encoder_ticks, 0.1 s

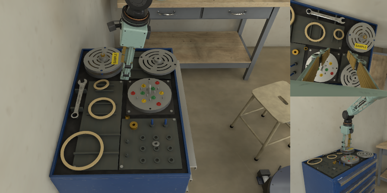R joints 14 53 61 -5 54 -14, 1060 -281 112, 20 -13 -97, 3 -99 14, 80. Torso joints 163. Camera 991 469 763, -1 -67 -74, -100 1 0
2205,2646,2738,1986,2664,1893,80,163

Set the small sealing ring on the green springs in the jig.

2188,2673,2690,1932,2658,2131,80,163
